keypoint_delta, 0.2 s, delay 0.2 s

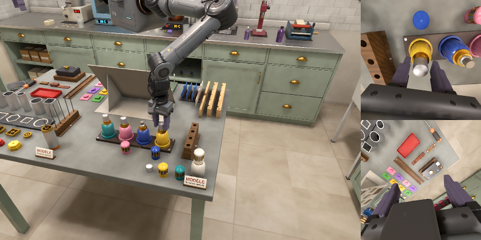R -856 258 1382, 0 100 0, -69 0 72, 94. L -82 633 827, -1 100 0, -88 0 48, 42. Base. Camera 751, 0 59 81, 100 0 0

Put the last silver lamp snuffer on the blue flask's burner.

L500478498499499499500499500 B500500500
